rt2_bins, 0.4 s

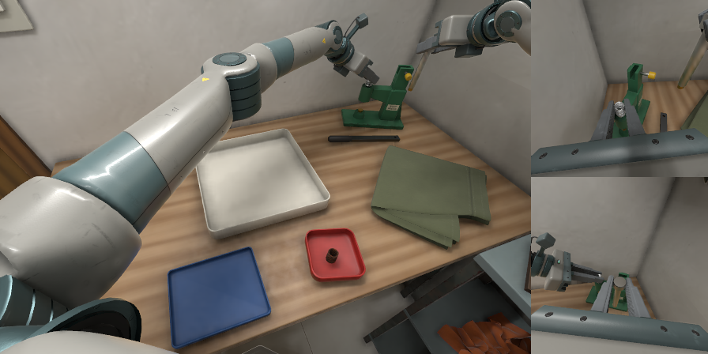R 913 -103 296, 79 31 -52, 37 -93 0, 28. L 990 10 166, 62 -54 -57, -66 -75 0, 22. Base. Head 22 47. Camera 132 30 539, 63 26 -73, 38 -93 0

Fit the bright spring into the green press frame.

0 128 128 128 128 128 128 220 128 128 126 128 128 128 167 128 128 128 128 128
